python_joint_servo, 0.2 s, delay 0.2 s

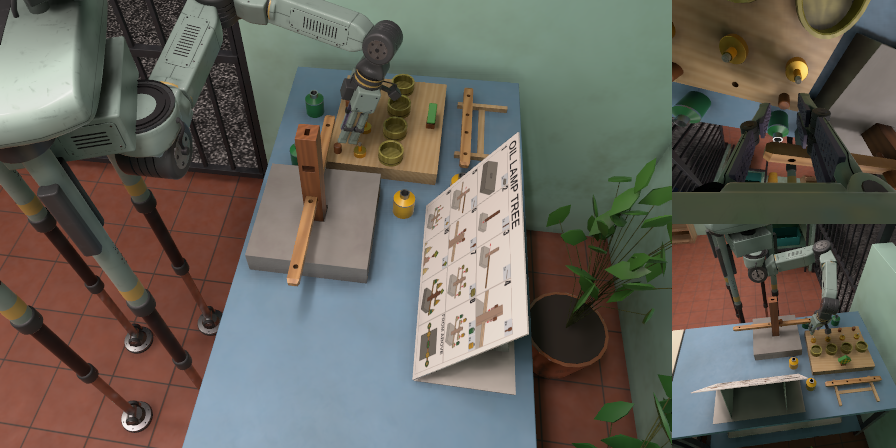R joints -70 104 94 105 68 98 -30, 619 152 108, -31 2 -95, -6 -100 0, 34. Torso joints 618. Base. Camera 454 -759 1033, 8 57 -82, 98 -18 -4
arm.servo_j([-1.225, 1.824, 1.647, 1.835, 1.187, 1.705, -0.528])
arm.gripper.move(0.034)
torso.move(0.618)
base.move(0.000, 0.000, 0.000)

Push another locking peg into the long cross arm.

arm.servo_j([-1.242, 1.791, 1.690, 1.877, 1.234, 1.663, -0.534])
